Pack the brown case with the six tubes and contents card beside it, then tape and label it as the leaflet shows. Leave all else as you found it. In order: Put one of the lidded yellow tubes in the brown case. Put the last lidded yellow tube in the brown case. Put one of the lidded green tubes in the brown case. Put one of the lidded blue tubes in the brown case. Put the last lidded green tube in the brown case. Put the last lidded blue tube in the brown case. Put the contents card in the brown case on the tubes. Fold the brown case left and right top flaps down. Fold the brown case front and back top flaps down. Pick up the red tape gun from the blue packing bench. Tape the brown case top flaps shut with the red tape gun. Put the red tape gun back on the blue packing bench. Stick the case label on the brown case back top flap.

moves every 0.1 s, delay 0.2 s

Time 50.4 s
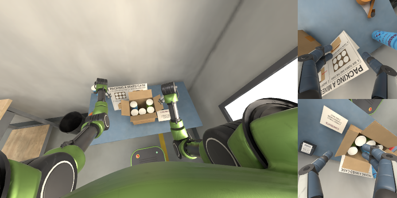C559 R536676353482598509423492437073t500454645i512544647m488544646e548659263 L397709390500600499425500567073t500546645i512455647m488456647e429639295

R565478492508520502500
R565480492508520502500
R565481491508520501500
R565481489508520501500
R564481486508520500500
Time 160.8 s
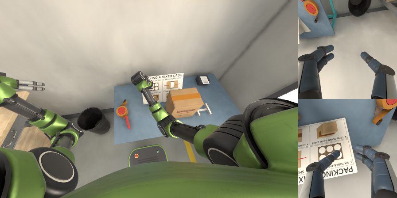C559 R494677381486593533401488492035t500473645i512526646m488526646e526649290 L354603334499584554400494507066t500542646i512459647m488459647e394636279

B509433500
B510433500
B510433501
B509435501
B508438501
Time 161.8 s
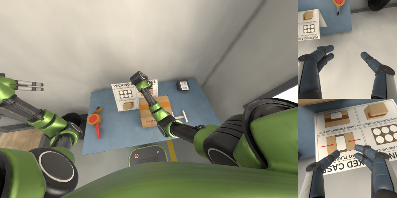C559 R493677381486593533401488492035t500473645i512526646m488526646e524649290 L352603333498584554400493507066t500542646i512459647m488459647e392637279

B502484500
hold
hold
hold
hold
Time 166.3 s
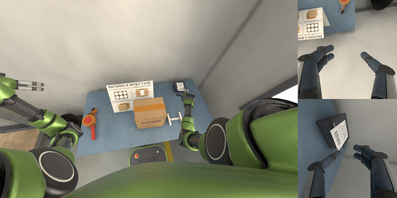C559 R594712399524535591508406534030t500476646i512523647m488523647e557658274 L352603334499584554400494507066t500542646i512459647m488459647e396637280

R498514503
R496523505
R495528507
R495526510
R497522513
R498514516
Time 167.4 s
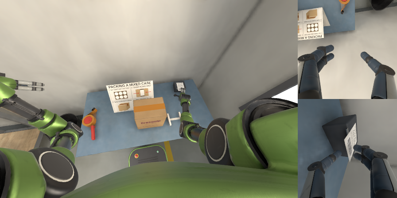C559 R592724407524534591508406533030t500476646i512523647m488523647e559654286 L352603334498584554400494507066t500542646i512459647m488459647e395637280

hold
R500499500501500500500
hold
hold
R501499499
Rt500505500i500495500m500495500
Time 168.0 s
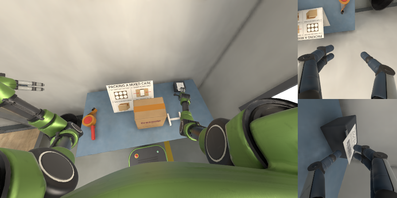C559 R592724409524534591508406533030t500476646i512523647m488523647e560653288 L352603334498584554400494507066t500542646i512459647m488459647e395637280

hold
Rt500505500i500495500m500495500
Rt500505500i500495500m500494500
Rt500505500i500495500m500495500
Rt500505500i500495500m500494500
Rt500505500i500495500m500494500
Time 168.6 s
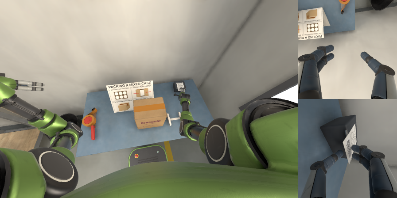C559 R592724409524534591508406533018t500482646i512518647m488518647e560653288 L352603334498584554400494507066t500542646i512459647m488459647e395637280

Rt500505500i500495500m500494500
Rt500505500i500495500m500494500
Rt500505500i500495500m500494500
Rt500505500i500495500m500499500
Rt500502499i500498499m500497498
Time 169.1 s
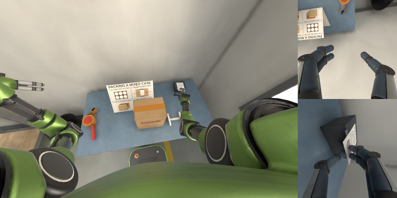C559 R592724409524534591508406533003t500490646i512511647m488510647e560653288 L353603334499584554400494507066t500542646i512459647m488459647e395637280

R500498499t500510494i500491496m500490495
R500494497t500518488i500484491m500482491
R500487493t500522486i500481490m500480490
R500482486t500520488m500480490
R501476479m500480490
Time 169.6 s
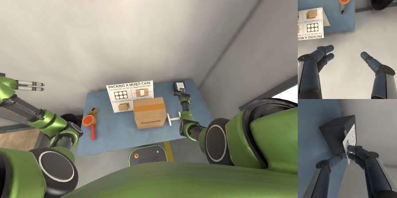C559 R592723409524534591508406533000t500494644i512508646m488508647e560653287 L352603334498584554400494507066t500542646i512459647m488459647e395637279

R501472476t500517490
R502466476i500482491
R502459479
R502455483
R501457488
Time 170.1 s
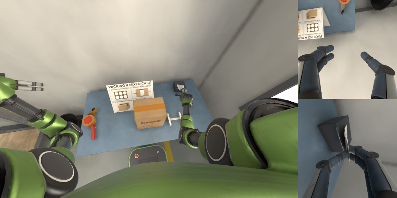C559 R592714402524534591508406533000t500496643i512507646m488507646e557657276 L352603334498584554400494507066t500542646i512459647m488459647e395637280

R500466492
R500477496
R501488498
R501495499
hold
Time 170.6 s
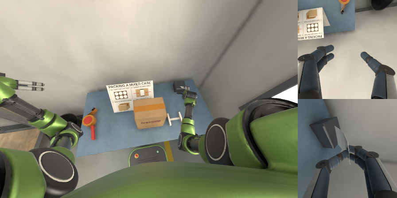C559 R592698397524534591508406533000t500496643i512507646m488507646e555659269 L353603334499584554400494507066t500542646i512459647m488459647e396637280

hold
hold
hold
R500500499
Rt500517491i500481490
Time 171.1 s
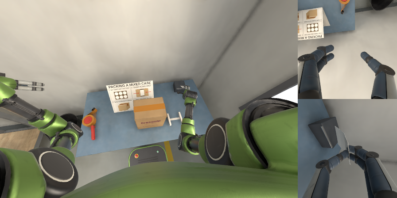C559 R592697397524534591508406533000t500496643i512507646m488507646e555659269 L352603334499584554400494507066t500542646i512459647m488459647e396637280

R499500499
hold
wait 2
R501499499
R501494499e500494502 L501494499e500495500
R501486499e500486502 L501486499e500486500
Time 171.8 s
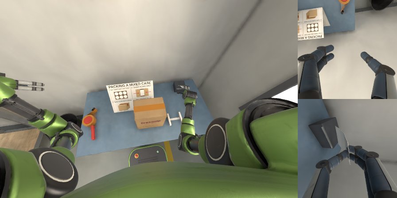C559 R591697397524534591508406533000t500496643i512507646m488507646e555659269 L352603334499584554400494507066t500542646i512459647m488459647e396637280

R501477499e500478502 L501477499e500478501
R501474499e500474502 L501473498e500474500
R501476499e500475502 L501476498e501476500
R501484499t500516491m500480489e500483502 L500484498e501484500
L500492499
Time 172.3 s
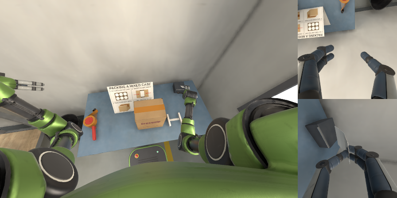C559 R592697396524534591508406533000t500496643i512507646m488507646e555659268 L353603334499584554400494507066t500542646i512459647m488459647e395636280

hold
hold
hold
R500499499
hold
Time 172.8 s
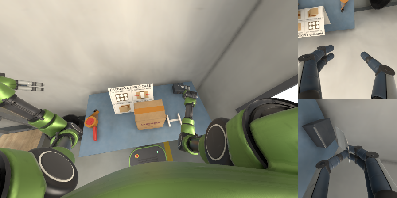C559 R592697396524534591508406533000t500496643i512507646m488507646e555659269 L352603334499584554400494507066t500542646i512459647m488459647e395636280

R498496498500499500500 L505501500500501500500t500494500i500506500m500506500
R492486495499495501500 L516507503498504500500t500488500i500512500m500512500
R483474492498491501500 L531514507497508501500t500488500i500512500m500512500
R475462487497486501500t500516492i500480489 L545521509495511501500t500488500i500512500m500512500
R469455482497483501500 L556525509494514502500t500491500i500508500m500508500
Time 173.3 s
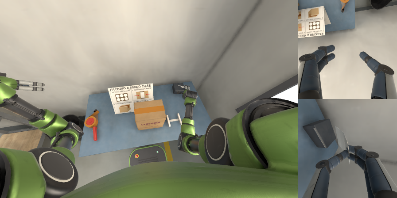C559 R591696396522534591508406533000t500496643i512507646m488507646e555659268 L354604334499585553401494509057t500537646i512464647m488464647e396637280

R466453478498481501500 L561526507494515502500t500492498i500506499m500506499
R464453474498480501500 L563527504494517502500t500496500i500504500m500504500
R464454472499480501500 L564527500493517502500t500495499i500503499m500504499
R463455469499479500500 L564526497493517502500t500488496i500509497m500509497
R463457467499479500500 L564526495493518502500t500499500i500502500m500502500
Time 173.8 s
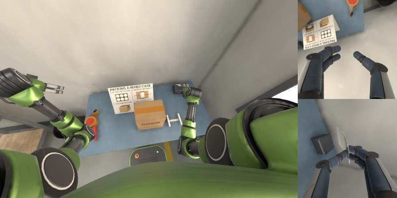C559 R577678389500538592501408538000t500495643i512507646m488507646e553659263 L376614337506589546404492528030t500523645i512476646m488476646e410645279

R463460464499478499500 L564526494493518502500t500496499i500504500m500504500
R461466462500477499500 L563527496493518502500t500505503i500497502m500497502
R458471461500476499500 L563527497492518502500i500499501m500499501
R456477460501474498500 L563528500492518502500
R454483459501473498500 L562530501492518502500t500502500
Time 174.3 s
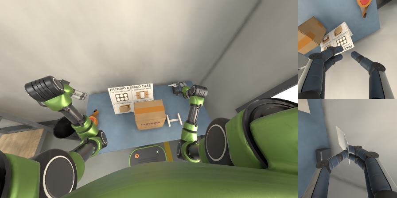C559 R560661376473540588488408538000t500495643i512507646m488507646e552660258 L403626335513593534415492552020t500518644i512481646m488481646e426652272

R452490459502472498500 L562531503492518503500
R451497459502471499500 L561532503492517503500
R451503460503470499500 L561533502493517504500
R452508460503469500500t500515493m500479489 L560533500493517505500
R453511459503469500500 L560535496493517506500
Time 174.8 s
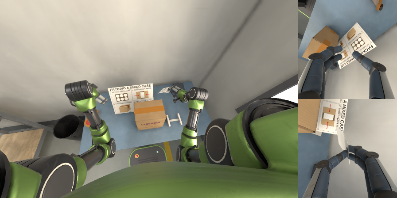C559 R540655359443540572473408529000t500495643i512507646m488507646e550660251 L429639335515597519432496573025t500521645i512480646m488480646e439656263

R455513457504470501500 L560535492493518507500
R457514455504470501500 L559535487494518507500
R461513455504471502500 L555534484495518507500
R468511460504475502500 L546529483496516507500
R476508468503481502500 L535523485497513506500
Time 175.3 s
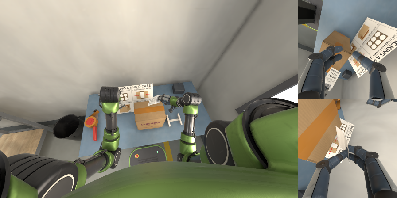C559 R518659342418537543464407510000t500495644i512506646m488506646e549659242 L455654333508600505453499588025t500522645i512480646m488480646e445658254

R485505479502487501500 L522514489498508504500
R492502488 L512508494499505502500
R496501494501497500500
L502501498
L501500498500500499500
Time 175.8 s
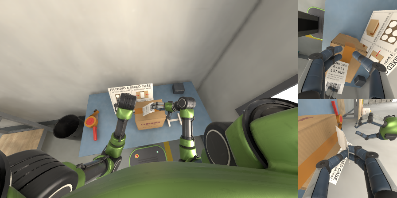C559 R508663330408534521464407497000t500495644i512506646m488506646e550658237 L469663328500600500468499595025t500522645i512480646m488480646e446659248

L500499498
hold
hold
hold
hold
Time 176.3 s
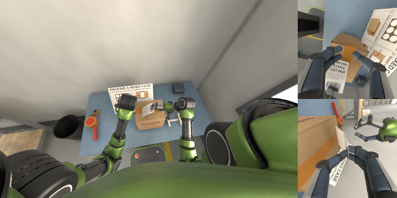C559 R508663329408534521464407496000t500495644i512506646m488506646e550658236 L469663327500600500469500595025t500522645i512480646m488480646e445659248

L498500499
hold
hold
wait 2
R499505498499499500500 L505502500500500498500
R499510497499498499500 L511506501501500495500
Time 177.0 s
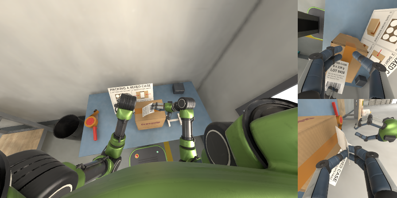C559 R508663329408534521464407496000t500495644i512506646m488506646e550658236 L469663327500600500469500595025t500522645i512480646m488480646e445659248

R501516497499498497500 L517509501501500491500
R504519497500498495500 L521512501502500489500
R506521498501499492500 L523513501502500487500
R508521499501500490500 L525514501502500487500
R509520500502500487500 L525514501502500487500
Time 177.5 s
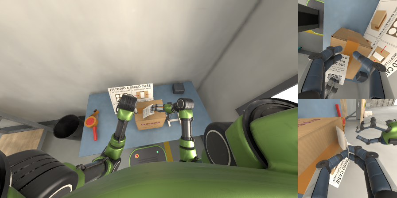C559 R508669329409538518461408496000t500495644i512506646m488506646e550658236 L475667328510599501469502595025t500522645i512480646m488480646e445659246

R509519500502500486500 L525514501502500487500
R507516500502500488500 L524513502502500487500
R505511500501500491500 L523513502502500487500
R502506499 L519511501501500489500
R501502499500500497500 L514508500501500492500
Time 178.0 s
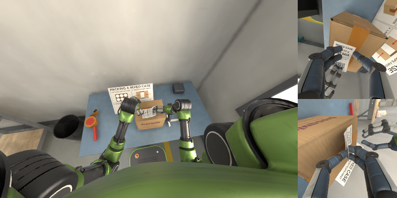C559 R512677329417552519446416494000t500495644i512506646m488506646e551658235 L486673329528596503470506595025t500522645i512480646m488480646e443660242

L508504499
Rt500515493i500480488m500479488
hold
hold
R500500499501498500500
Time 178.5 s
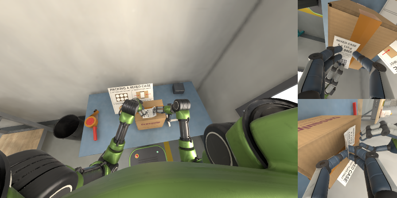C559 R513678329419555519443418494000t500495644i512506646m488506646e551658235 L491676329537593504470508595025t500522645i512480646m488480646e442660240

R500500500501497500500
R500500500500497500500 L502502499
R500499500500497500500 L504506500
R500499500 L505510500
L505513500
L504514499
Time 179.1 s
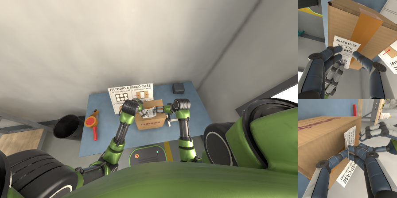C559 R513678329418555516443418492000t500495644i512506646m488506646e551658236 L491676329537593504470508595025t500522645i512480646m488480646e442660240

L503514499
L501511499
L501508499
L500507499
hold
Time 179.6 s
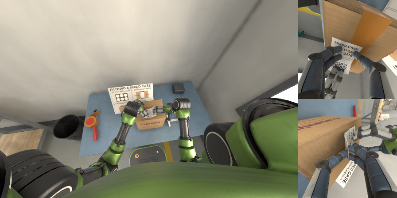C559 R513678329418555516443418492000t500495644i512506646m488505646e551658237 L493681330537593504470508595025t500522645i512480646m488480646e441660239

Li500499502
L500506499
hold
Lt500501501
Li500499502
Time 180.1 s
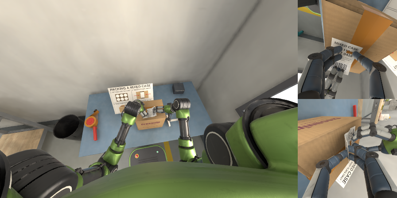C559 R513678330418555516443418491000t500495644i512506646m488506646e551658237 L493682330537593504470508595024t500521645i512480646m488480646e441660239

hold
R499500501 Li500499503
hold
hold
hold
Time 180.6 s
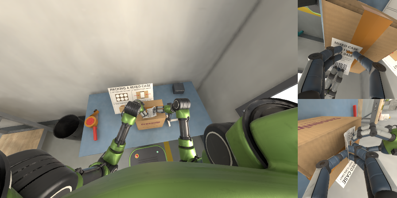C559 R513678330418555516443418491000t500495644i512506646m488506646e551658237 L493682330537593504470508595024t500521645i512480646m488480646e441660240

Rt500511495i500484491m500484491 L500507500
R500499501t500504499i500495498m500494498 Li500497502
Rt500499500i500501500m500501500
Rt500498500i500502500m500502500
Rt500497500i500503500m500503500 Li500497502
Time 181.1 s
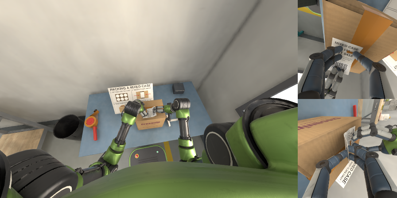C559 R512678330418555516443418491000t500494644i512506646m488506646e551658237 L493681330537593504470508595024t500522646i512481646m488480646e441660240

Rt500495500i500504500m500504500
Rt500485501i500512500m500513500
Rt500482501i500512500m500513500 Li500496502
Rt500482501
Rt500487500i500505501
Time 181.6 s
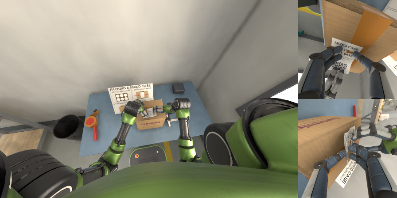C559 R513678330418555516443418491007t500488644i512512646m488512647e551658238 L493681330537593504470508595024t500521646i512480646m488480646e442660240

Lt500501500
hold
R501499501t500496501
hold
R502498501t500498502 Li500496503
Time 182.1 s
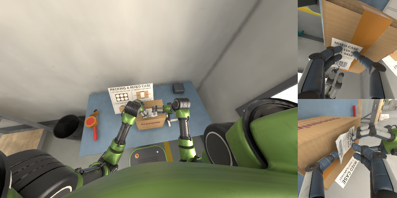C559 R512678330418555516443418491032t500473644i512522647m488522647e551658238 L493681330537593504470508595024t500521646i512480646m488480646e442660240

R505498501
R510497502t500500501
R515497503t500501501 Li500495503
R521496503t500502500
R527494504t500503499
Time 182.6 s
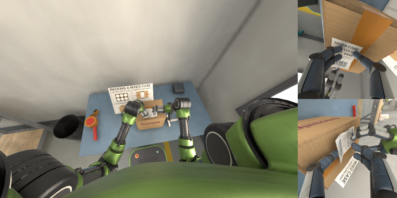C559 R513677330418555515444418492033t500472646i512522647m488522647e551658238 L493681330537593504470508595025t500522646i512480647m488480646e442660240

R534492505t500504498 Lt500499500
R541490506501503499500 Li500497502
R547489508500506499500t500504498 L500506498
R551493509500511499500 L500499498
R554496509500516500500t500501500 L501492499500500501500i500497502
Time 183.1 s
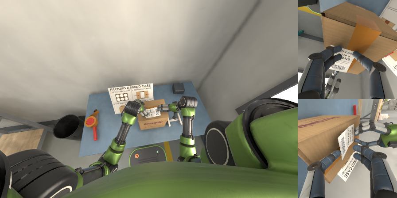C559 R524675331418555516444418492030t500475646i512522647m488522647e549659240 L493681330537593504470508595025t500522646i512478647m488480646e442660240

R551498507500517500500 L507488502500500508500i500497501
R543499504500515500500 L514487505499500515500i500500499
R529500501500510499500 L521493505498500521500i500502498
R517500500500506499500 L523501504497500522500i500503498
R508500499 L518508502497500520500i500502499
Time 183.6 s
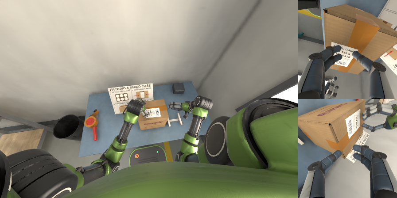C559 R545673334423555532443418503028t500477645i512522647m488522647e546659243 L495679330530595503470506595026t500521646i512477648m488480646e444660244

L510513501498500517500
R500499498500501500500 L503513499499500511500
L500511499
L499507498
R499500499 Lt500501500
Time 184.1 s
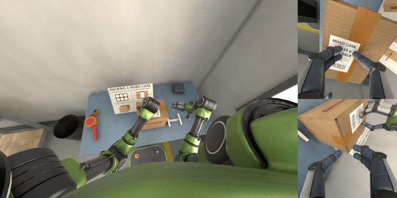C559 R549673334425555536443418506028t500477645i512522647m488522647e544659243 L500682332503600500469501595024t500521646i512479646m488480646e453658253

L499506498499500500500
L499505499m500499500
L500498499
L502491499i500499501
L512487500
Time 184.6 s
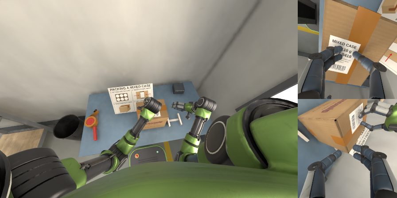C559 R549674334425555536443418507028t500477645i512522647m488522647e545659244 L501682332501600501469500595024t500522645i512480646m488480646e454658254

L522486501
L528493501
L529501501i500501500
L521509501
L512512500
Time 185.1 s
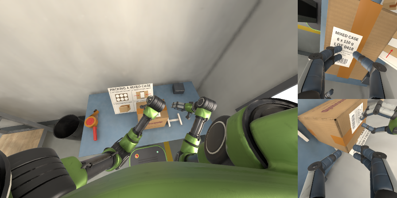C559 R549673334425555536443418507028t500477645i512522647m488522647e545659243 L507679332501600500469500595026t500522645i512479647m488480646e458657257

L504513499
L501510499
hold
hold
L500506499
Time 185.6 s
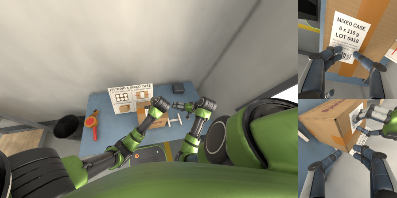C559 R549673334425555536443418507028t500477645i512522647m488522647e545659243 L513682333501600500469500595025t500522645i512480646m488480646e460656258

hold
Lt500498500i500501500m500501500
Lt500495499i500504499m500504499
L501505500
L505504501500499499500
L509502501
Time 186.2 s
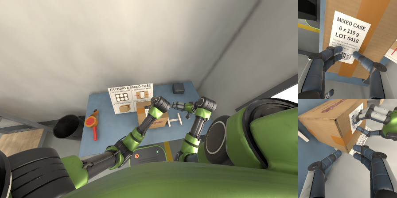C559 R549673334425555536443418507028t500477645i512522647m488522647e545659244 L513682333501600500469500595021t500520644i512482645m488482646e461656258

L511502501
L512502501t500501501i500498501m500499501
L511502500t500502501m500498501
L510502500t500503501i500497501
L507502499i500497501m500497501
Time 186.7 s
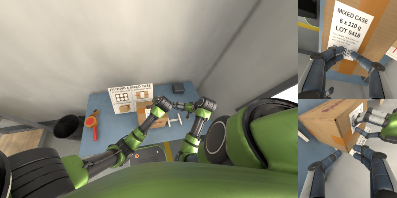C559 R549673334425555536443418507028t500477645i512522647m488522647e545659243 L516682334502600500468500595016t500517644i512484645m488484645e463655260

L506502497t500503501
L505502493i500497501
L504502489
L501502485499500500500
L497502485
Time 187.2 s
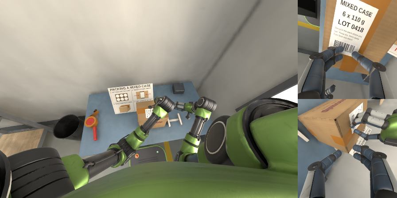C559 R549673334425555536443418507028t500477645i512522647m488522647e545659243 L519682333502600501468500595021t500520645i512482645m488481646e464654260

L493503489t500499500i500499501
R499499499 L490503493t500498500
L487503495
L485503496t500499500m500501500
L484503497
